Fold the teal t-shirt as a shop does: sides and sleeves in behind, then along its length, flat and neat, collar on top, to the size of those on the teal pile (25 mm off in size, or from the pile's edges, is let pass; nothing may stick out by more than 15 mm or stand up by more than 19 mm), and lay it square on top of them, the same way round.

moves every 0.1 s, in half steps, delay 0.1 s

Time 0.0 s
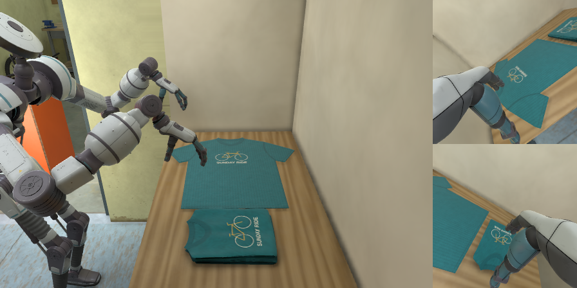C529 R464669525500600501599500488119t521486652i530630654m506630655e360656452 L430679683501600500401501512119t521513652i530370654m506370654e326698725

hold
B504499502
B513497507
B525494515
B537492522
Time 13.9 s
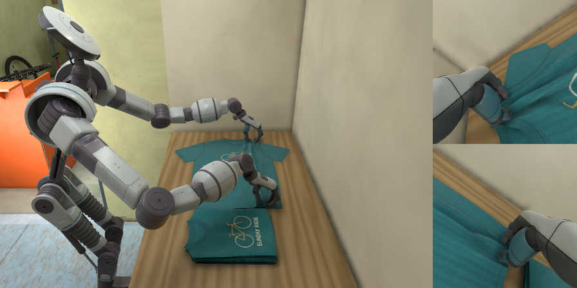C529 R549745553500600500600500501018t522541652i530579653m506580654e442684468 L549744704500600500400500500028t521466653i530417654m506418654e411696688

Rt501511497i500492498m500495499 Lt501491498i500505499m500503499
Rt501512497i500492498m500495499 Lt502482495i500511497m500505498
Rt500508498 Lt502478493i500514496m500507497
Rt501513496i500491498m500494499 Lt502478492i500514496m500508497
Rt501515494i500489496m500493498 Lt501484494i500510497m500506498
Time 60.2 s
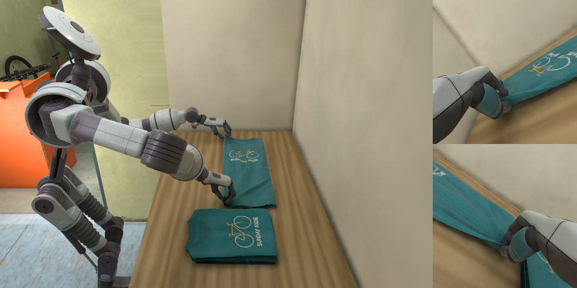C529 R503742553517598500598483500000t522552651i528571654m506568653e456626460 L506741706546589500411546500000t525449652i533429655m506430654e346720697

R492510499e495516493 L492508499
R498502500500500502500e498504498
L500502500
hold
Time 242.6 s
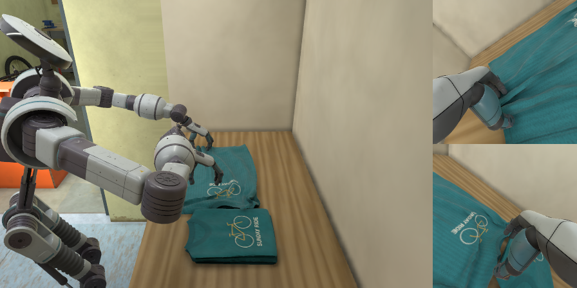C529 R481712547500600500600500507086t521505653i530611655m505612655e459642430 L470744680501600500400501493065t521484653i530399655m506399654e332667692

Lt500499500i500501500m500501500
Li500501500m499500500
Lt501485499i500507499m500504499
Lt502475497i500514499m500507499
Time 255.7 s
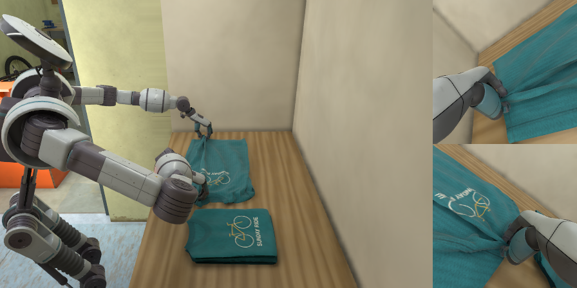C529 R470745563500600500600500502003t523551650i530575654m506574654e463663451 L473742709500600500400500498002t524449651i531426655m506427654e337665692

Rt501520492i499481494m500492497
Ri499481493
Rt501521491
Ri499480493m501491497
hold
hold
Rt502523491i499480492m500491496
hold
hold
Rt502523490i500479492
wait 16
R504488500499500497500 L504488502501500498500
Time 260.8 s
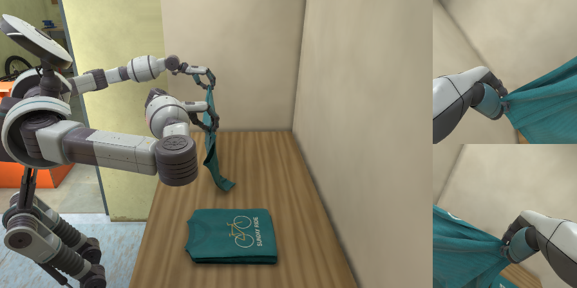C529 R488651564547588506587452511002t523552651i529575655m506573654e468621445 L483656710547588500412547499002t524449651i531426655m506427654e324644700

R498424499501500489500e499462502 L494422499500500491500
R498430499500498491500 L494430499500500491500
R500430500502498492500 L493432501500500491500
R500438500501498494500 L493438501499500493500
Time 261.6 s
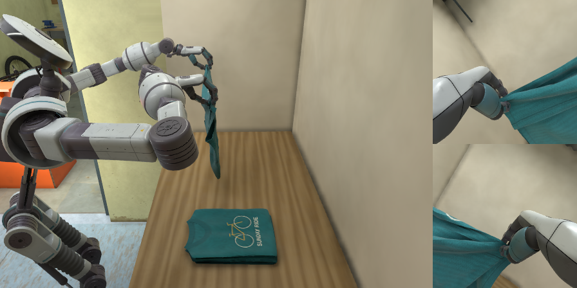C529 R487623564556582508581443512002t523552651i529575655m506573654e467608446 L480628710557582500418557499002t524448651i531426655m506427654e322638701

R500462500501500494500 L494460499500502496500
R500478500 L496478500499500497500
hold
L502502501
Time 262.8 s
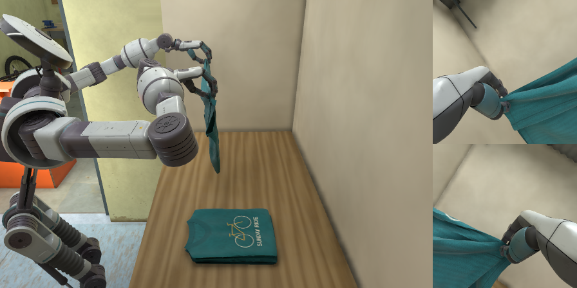C529 R488618564558581508580441512002t523552651i529575655m506573654e467607446 L480622710559581500419559500002t525448651i531426655m506427654e322637701

hold
hold
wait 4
R483506499e499494502 L484506501e479494503
R468512498 L468512502
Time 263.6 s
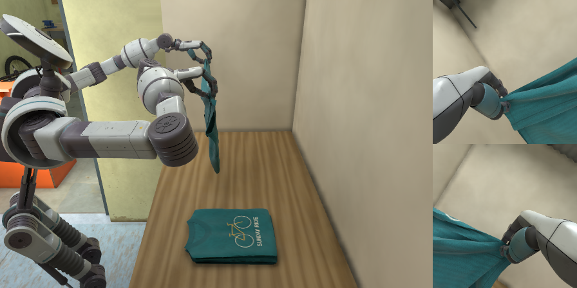C529 R487618564558581508580441511002t523552651i529575655m506573654e467606446 L479622710559581500419559500002t525448651i531426655m506427654e320636701

R460516501 L458516505
R462524502 L461524504
R479538501 L479536501
R498548499e504520497 L499548502
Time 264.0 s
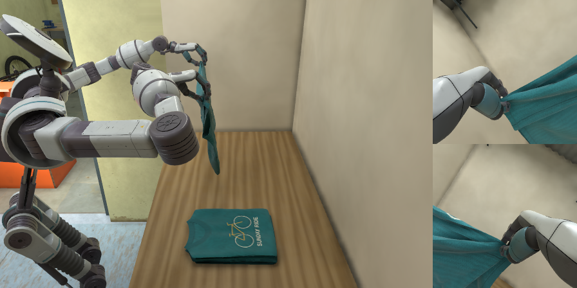C529 R479623564559580508580441512002t523552651i529575655m506573654e468608449 L471627711559581500419559500002t525448651i531426655m506427654e311637701

R516554499e501522489 L516554499
R525554499 L524554500
R529554498 L529554498
R533550500 L533552500
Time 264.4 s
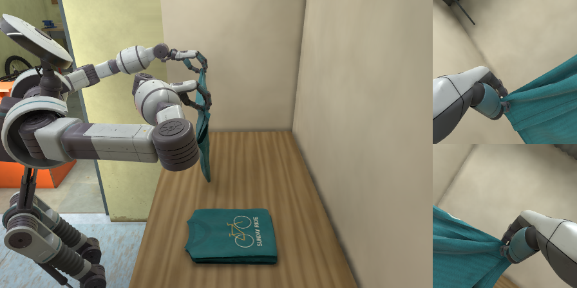C529 R483634564559581508580441511002t523552651i529575655m506573654e468614447 L475639711559581500419559500002t525448651i531426655m506427654e314641701

R539550501501500503500e496526480 L539550501
R547548500e494522480 L547550500502500501500
R552546498e493522481 L551548500
R555546500e494522484 L555544500
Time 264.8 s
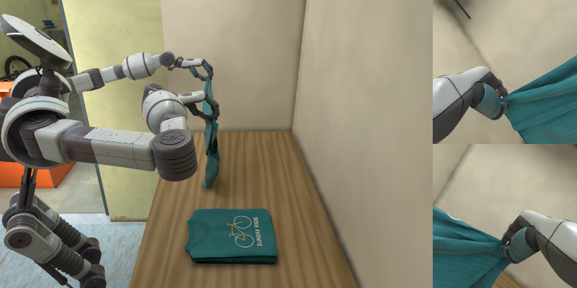C529 R492645564557581508581442511002t523552651i529575655m506573654e467620443 L484650711558581500419558500002t525448651i531426655m506427654e322646699

R555544500 L555544500500498500500
R557542501 L557544501
R558542499 L555544500500500500500e555514486
R558544499500498500500 L555544500
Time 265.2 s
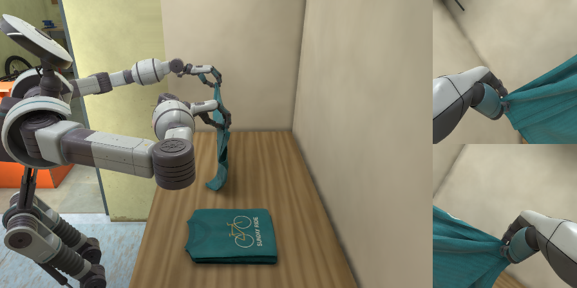C529 R504655564557582508581442511002t523552651i529575655m506573654e466625441 L497660711558582500418558500002t525448651i531426655m506427654e335650696

R555544500 L555542500502500501500
R554546499502500501500e498516495 L554548499
R553546501502502501500e501512503 L553546501
R553544501 L550544502500498500500
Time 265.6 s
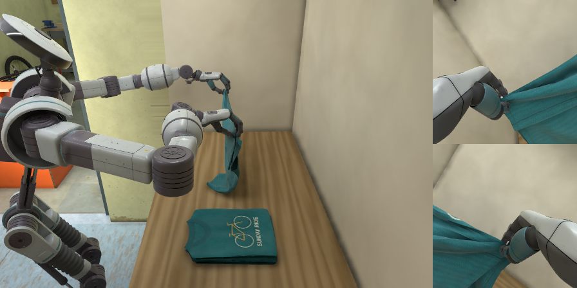C529 R517665564556582507581443511002t523552651i529575655m506573654e466628440 L509669711557582500418557500002t525448651i531426655m506427654e347655692

R550542502 L548544501
R548540501500502500500 L548542501
R547538500 L547538500
R547536500e502510505 L547536500
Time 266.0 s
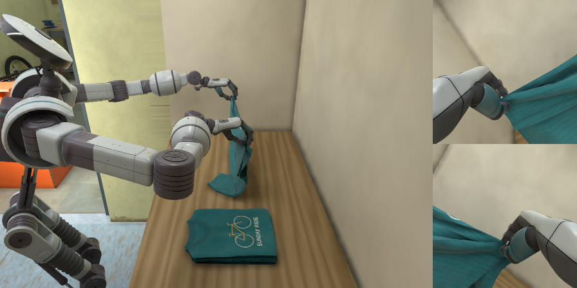C529 R527675564556583506582444510002t523552651i529575655m506573654e466633442 L520679711557582500418557500002t525448651i531426655m506427654e359659686

R543536498502500501500e501508507 L542536500502500501500
R540534499502502501500e503512508 L540534499
R538530500e504512511 L538528500
R535530501 L536532499
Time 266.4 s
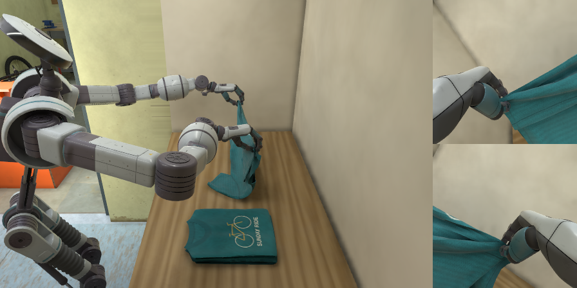C529 R537683564556583506582444509002t523552651i529575655m506573654e467635444 L529687711556583500417556500002t525448651i531426655m506427654e370662679

R533524500 L534524503500498500500
R529522498500502500500 L529524500
R516514499 L516514499
R504504500 L504504500
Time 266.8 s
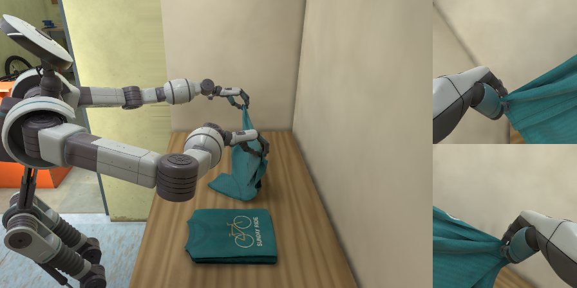C529 R544688564555583505583444509002t523552651i529575655m506573654e467637446 L536693710556583500417556500002t525448651i531426655m506427654e379663673

hold
hold
hold
hold
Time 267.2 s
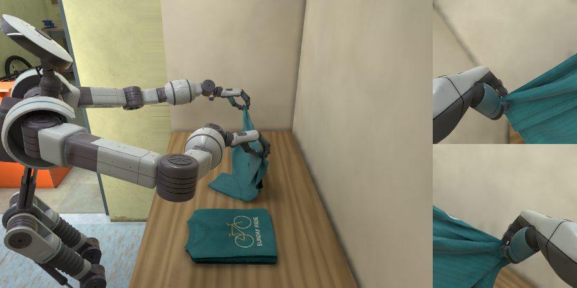C529 R544688564556583506582444509002t523552651i529575655m506573654e467637446 L536692711556583500417556499002t525448651i531426655m506427654e378663673

L503500499
L503500499
hold
hold
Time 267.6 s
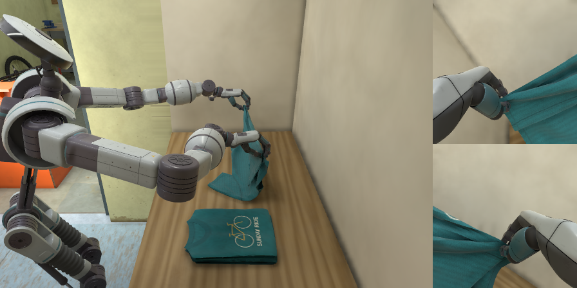C529 R544688564556583506582444509002t523552651i529575655m506573654e467637446 L536693711556583500417556499002t525448651i531426655m506427654e379663672

R500500500
hold
hold
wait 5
R487502498500498500500 L493504501
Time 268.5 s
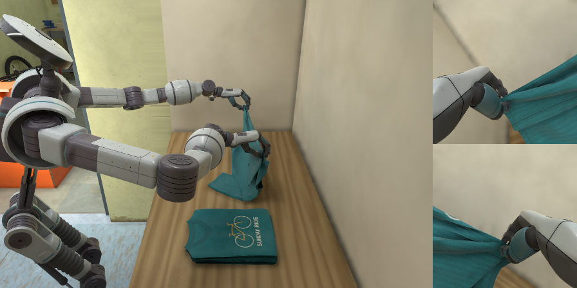C529 R544689564556583506582444509002t523552651i529575655m506573654e467638446 L536693711556583500417556499002t525448651i531426655m506427654e379663672

R474504499 L487510500
R465506499e496500494 L482514500
R464508501e498498495 L482514500
R462512500500498500500 L479516501
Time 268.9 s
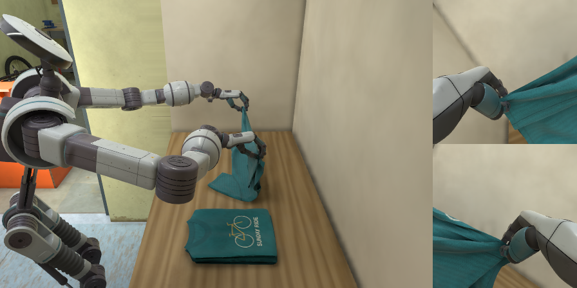C529 R537690564556583506582444509002t523552651i529575655m506573654e467638444 L533695711556583500417556499002t524448651i531426655m506427654e375665674

R461520499 L476528500
R461520499500498500500 L475524501
R460526501 L473526501e469512514
R460534501 L470534499
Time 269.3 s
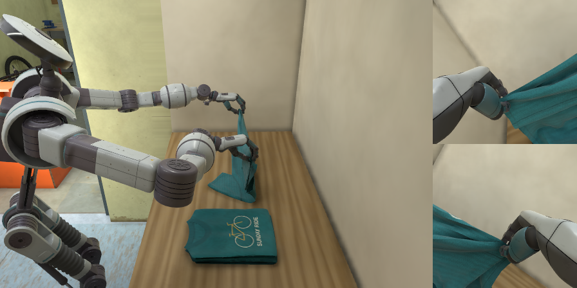C529 R529695564555583507582444511002t523552651i529575655m506573654e466641443 L528701711556583500417556499002t525448651i531426655m506427654e369668677

R462536500500498500500e497514501 L468532502
R462540500e497514501 L467536500
R463538498e497518501 L467536500
R461540499500498500500e497520501 L467536500
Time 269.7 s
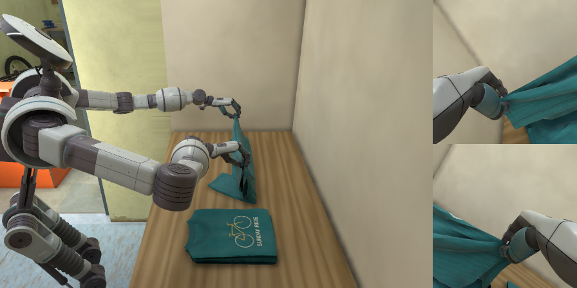C529 R520703564556583508582444512002t523552651i529575655m506573654e465645443 L520709711556583500417556499002t525448651i531426655m506427654e361673679

R460540501 L468534498
R462536500 L465534499
R462536500 L465532499
R465538499499498502500 L466532502
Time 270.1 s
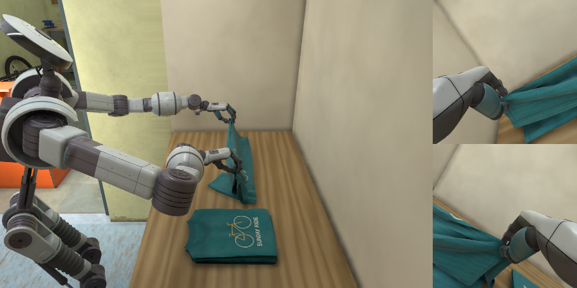C529 R512711564556583508582444512002t523552651i529575655m506573654e464650444 L513716711556583500417556499002t525448651i531426655m506427654e353677680

R467536500e498516504 L471530500
R467534500e499514506 L474530499
R469530501e497518507 L474530499
R471530500e497518505 L475526501
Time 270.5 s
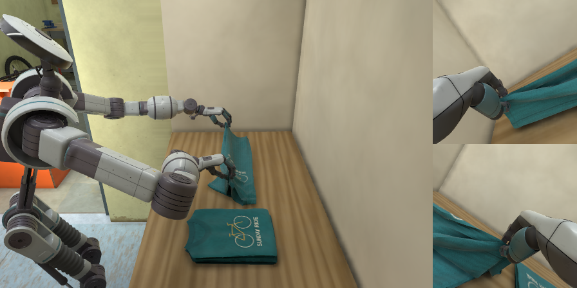C529 R505719564555583509582444513002t523552651i529575655m506573654e464654445 L507723711556583500417556499002t524448651i531426655m506427654e347681681

R473530501e497518505 L476526500
R476526500e497518505 L480522500
R480520500e497514505 L485516499
R489514499e498508504
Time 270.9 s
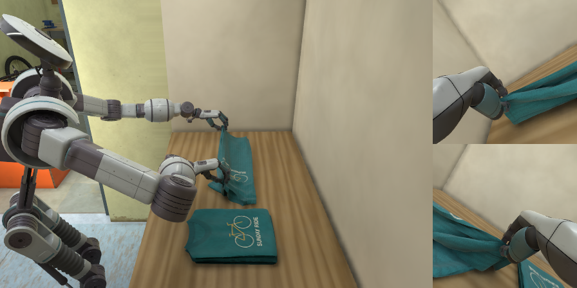C529 R499725564555583508582444513002t523552651i529575655m506573654e463658446 L503728711556583500417556499002t524448651i531426655m506427654e343684681

Re500502500
R500500500 L500500500
L498504499
hold
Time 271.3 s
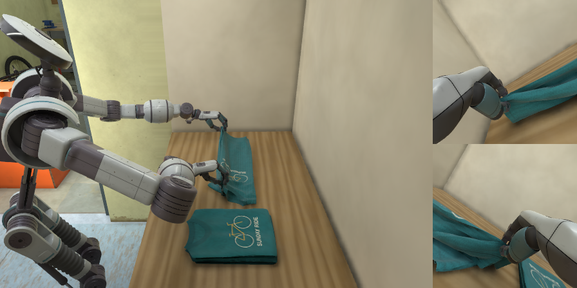C529 R499725564555583508582444513002t523552651i529575655m506573654e463658446 L502728711556583500417556499002t524448651i531426655m506427654e343684680

hold
R500498500
L499498502
hold
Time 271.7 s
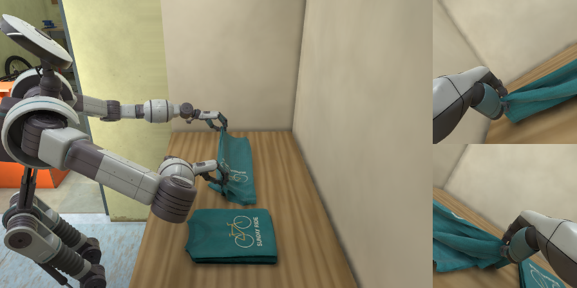C529 R499725564555583508582444513002t523552651i529575655m506573654e463658446 L502728711556583500417556499002t525448651i531426655m506427654e343684681

hold
hold
hold
hold
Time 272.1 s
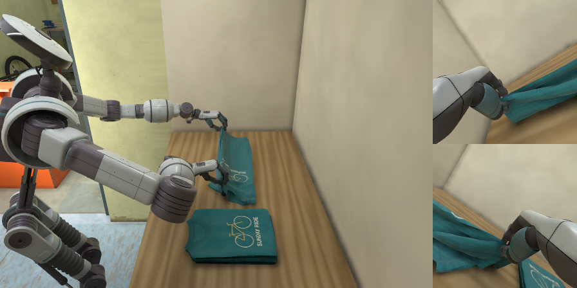C529 R499725564555583508582444513002t523552651i529575655m506573654e463658446 L502728711556583500417556499002t524448651i531426655m506427654e343684681

hold
R500500500501500498500
hold
hold
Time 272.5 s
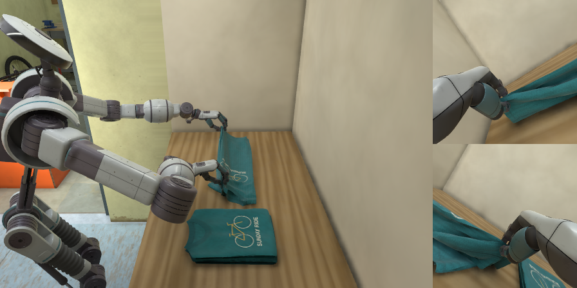C529 R499725564556583509582444513002t523552651i529575655m506573654e463658446 L502728711556583500417556499002t525448651i531426655m506427654e343684681

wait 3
R494506499 L496504500
R487512500 L489510499
R482516500 L485514499
R482518500501500498500 L485514499
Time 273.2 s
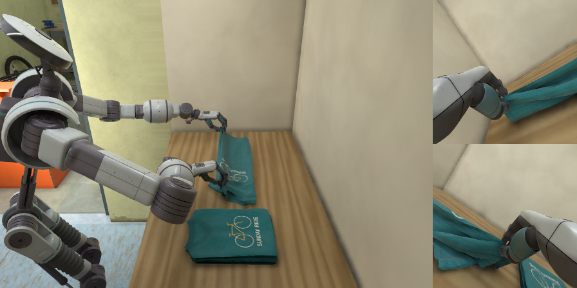C529 R497727564555583509582444513002t523552651i529575655m506573654e463660447 L501730711556583500417556499002t524448651i531426655m506427654e341685680

R480524500e498512508 L485516499501500498500
R478526500 L482520500
R478526500499500497500 L482520500499500497500
R476528500 L480522500
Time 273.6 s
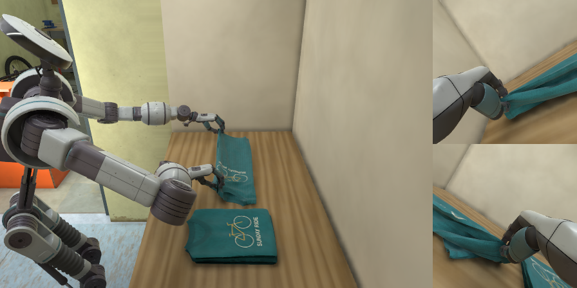C529 R493731564556582509581443513002t523552651i529575655m506573654e462663449 L497733711557582501418557499002t524448651i531426655m506427654e337689679

R478530499501500498500 L483522499
R480528500e498516510 L484520501501500498500
R480526500 L487520500
R482522500 L487520498501502498500
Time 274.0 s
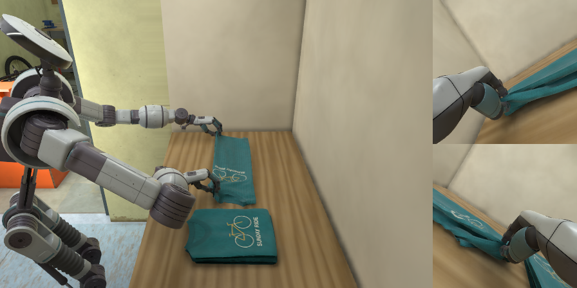C529 R488738564557581509580442513002t523552651i529575655m506573654e461668451 L493738711558581500419558499002t524448651i531426655m506427654e334693677

R487520500499500497500 L489512499
R489516499 L492512498
R493508501 L496508500
R497504501
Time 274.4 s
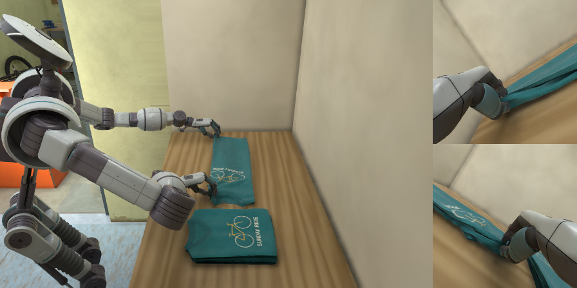C529 R485742564558581509580441513002t523552651i529575655m506573654e460670452 L491741711559581500419559500002t525448651i531426655m506427654e333695676

L500500500
hold
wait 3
R498500499
R494498499 L496498500
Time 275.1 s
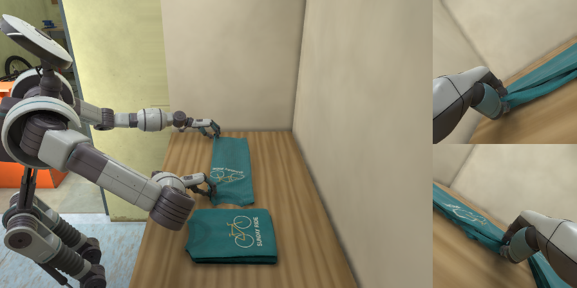C529 R485742564558581509580441513002t523552651i529575655m506573654e460671452 L491741711559581500419559500002t525448651i531426655m506427654e333695676

R489498499 L489498499
R483498499 L482498500e478494509
R478498500500498500500e501500503 L476498500e473494510
R473496501e500500504 L471496502e469496510
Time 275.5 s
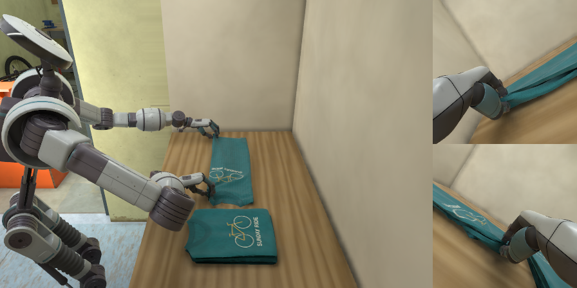C529 R482742563558581509580441513002t523552651i529575655m506573654e460671452 L488741711559581500419559500002t525448651i531426655m506427654e329694678

R471496500m501491496e498504504 L470496499498500499500e465496508
R467498500e498508504 L467500500
R466498502500498500500e497508505 L465498499
R465500499e496510505 L462498500
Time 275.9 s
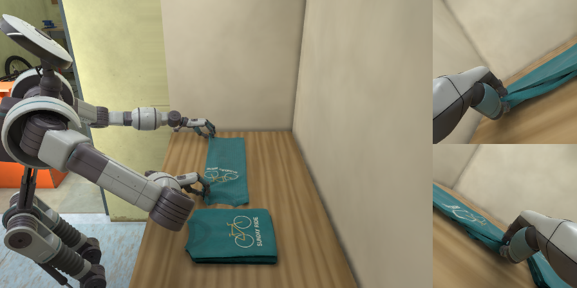C529 R476741564558581510580441514002t523552651i529575655m506573654e460672453 L482740710559581500419559500002t525448651i531426655m506427654e321693680

R463500498500498500500e496512505 L462498502
R464500501e497512505 L462500500
R467502500500498500500e497510505 L462502500
R467502500500496500500e497508505 L467502500
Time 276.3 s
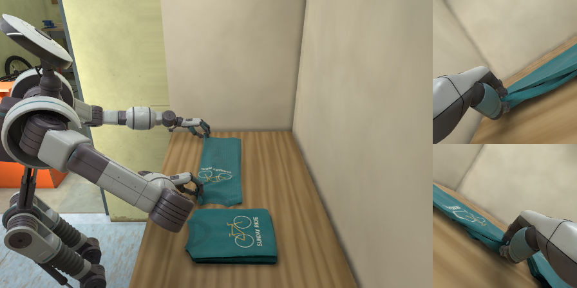C529 R468741564558581511579441515002t524552651i529575655m506573654e459675454 L473740710559581500419559500002t525448651i531426655m506427654e313692681

R470502499 L469502501
R476502500 L471502500
R478502500500498500500 L476502500
R482502500 L482502500
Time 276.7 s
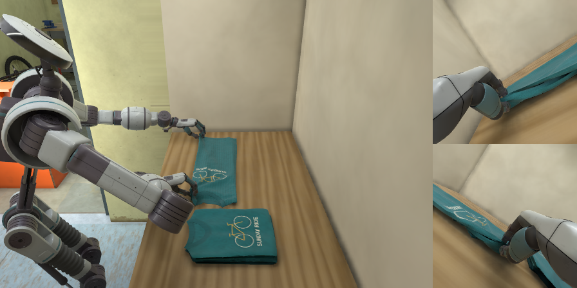C529 R462741564558581512579441516002t524552651i529575655m506573654e458677455 L466740711559581500419559500002t525448651i531426655m506427654e307692681

R487502498 L487502500
R494502499 L493500501
hold
hold
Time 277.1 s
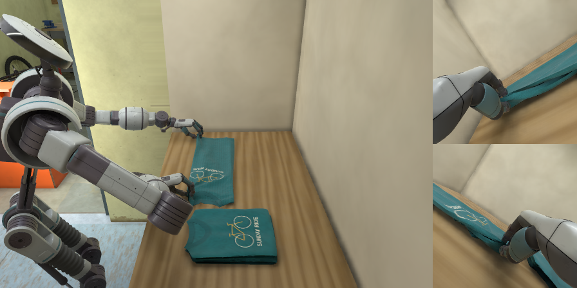C529 R459742563558581512579441517002t524552651i529575655m506573654e458678455 L464741711559581500419559500002t525448651i531426655m506427654e305692681

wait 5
R500498500t500517493i500482493m500493497 L498498499t500483493i498518493m501509496
R500496500t500515494i500484494 L498496499t499485494i498516494m501508496
R498494499t500509497i501487496m500495498 Lt499490497i499513496m500506498
Rt499499500i501494498m500499499 L500496500t498502500i500505498m500501499
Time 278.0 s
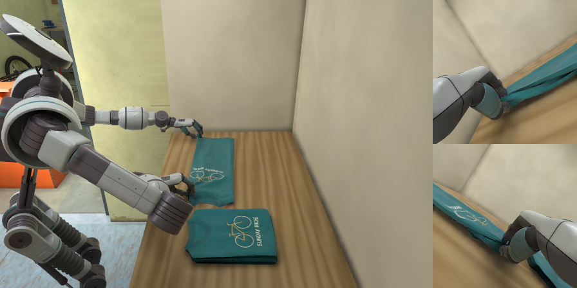C529 R459741563558581512579441517002t524551651i529575655m506573654e458678455 L464740711559581500419559500002t524449651i530425655m506427654e305691681

R499496502t498489502i501501499m500504500 L500494500t497511502i500498500m500496500
R499494502t497491502i500499499m500502500 L499494502t497509502i499500500m500499500
Rt497488502i500504500m500505501 L497496501t498511502i500495500m500495500
R498496499t499495501i500502501m500502501 L498496499t499506501i500498500m500498500
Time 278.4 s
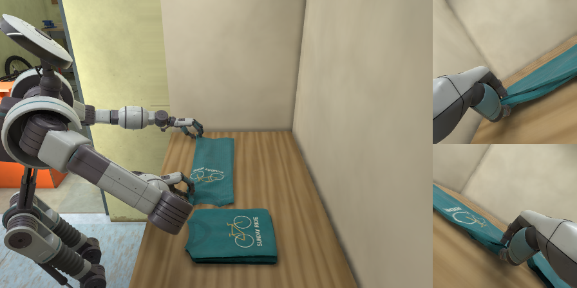C529 R459740564558581512579441517013t521541653i530575654m506575654e458678455 L464739711559581500419559500014t521459653i529425655m506424655e304691682

R498496499t500494500i500505500m500505500 L500496500t500506500i500495500m500495500
R500494500t501500500i500501500m500501500e505492503 L499494502t501500500i500499500m500499500
R499486502499500502500t500497500i500504500m500503500 L500488500501500503500t500502500i500496500m500497500
R497478501499500506500t500499500i500501500m500501500 L498478499500500504500i500499500m500499500
